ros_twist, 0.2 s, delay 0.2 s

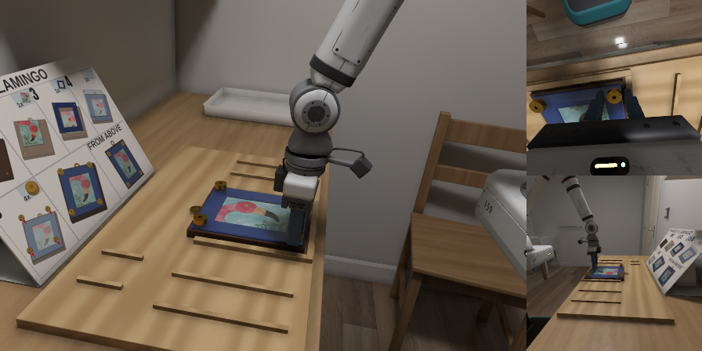R 509 26 55, 1 0 -100, 16 99 0, 34. Camera 543 618 444, 5 -90 -44, -99 -9 8

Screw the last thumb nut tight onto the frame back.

twist: {linear: {x: -0.001, y: 0.001, z: -0.002}, angular: {x: 0.00, y: 0.00, z: -0.79}}
gripper: {position: 0.015}
